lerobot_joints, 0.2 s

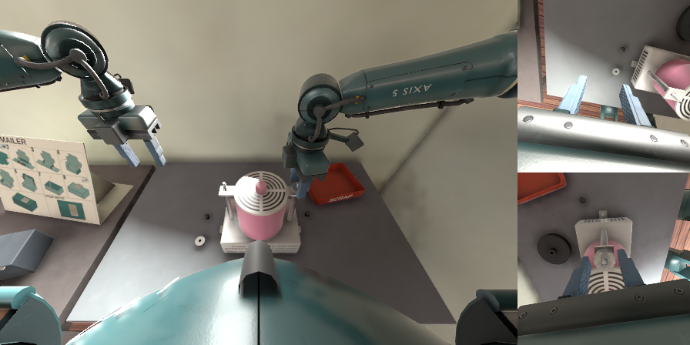R joints 117 31 -113 116 -72 74 158, 380 -95 234, 0 0 -100, -99 -16 1, 41. L joints 121 58 -109 114 -72 91 53, 403 255 294, 0 0 -100, 0 -100 0, 51. Torso joints 429. Base. Head 0 46. Camera 110 0 558, 70 0 -72, 0 -100 0
{"right_j1.pos": 117.1, "right_j2.pos": 30.9, "right_j3.pos": -112.9, "right_j4.pos": 115.5, "right_j5.pos": -71.7, "right_j6.pos": 73.6, "right_j7.pos": 157.9, "right_grip.pos": 37, "left_j1.pos": 121.1, "left_j2.pos": 58.4, "left_j3.pos": -108.8, "left_j4.pos": 113.7, "left_j5.pos": -72.2, "left_j6.pos": 90.9, "left_j7.pos": 52.7, "left_grip.pos": 46, "t1.pos": 428.5, "forward.pos": 0.0, "left.pos": 0.0, "turn_left.pos": 0.0, "pan.pos": 0.0, "tilt.pos": 45.9}

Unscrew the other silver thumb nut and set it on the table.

{"right_j1.pos": 118.0, "right_j2.pos": 30.2, "right_j3.pos": -114.0, "right_j4.pos": 115.3, "right_j5.pos": -71.1, "right_j6.pos": 73.1, "right_j7.pos": 170.7, "right_grip.pos": 1, "left_j1.pos": 121.1, "left_j2.pos": 58.4, "left_j3.pos": -108.8, "left_j4.pos": 113.7, "left_j5.pos": -72.2, "left_j6.pos": 90.9, "left_j7.pos": 52.6, "left_grip.pos": 46, "t1.pos": 428.5, "forward.pos": -0.2, "left.pos": 0.0, "turn_left.pos": 0.0, "pan.pos": 0.0, "tilt.pos": 45.9}
